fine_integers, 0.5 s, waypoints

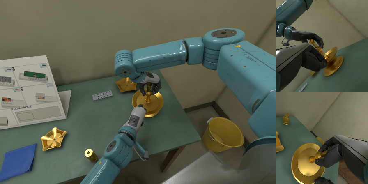R 470 -265 118, 0 0 -100, -13 -99 0, 25, tips 14 24 125, 21 64 126, 5 64 126. L 412 -204 62, 45 -49 -74, -51 54 -67, 0, tips 14 -42 123, 21 -51 125, 4 -50 125. Base. Head -28 49. Camera 140 -36 573, 58 -31 -75, -46 -89 0
46998,-26533,11818,-31305,2101,-57,2497,1441,2424,12473,2081,6417,12578,501,6424,12560,41161,-20406,6201,-9941,25257,-9668,0,1379,-4238,12265,2088,-5073,12511,435,-5037,12493,0,0,0,-4830,8514

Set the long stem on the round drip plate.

47093,-26359,11788,-30561,-7253,-28,3925,1512,1979,12368,2076,7351,12484,500,7339,12465,41168,-20449,6155,-9943,25263,-9672,0,1572,-4449,12184,2043,-4692,12369,365,-4920,12422,-1,-2,0,-4826,8514
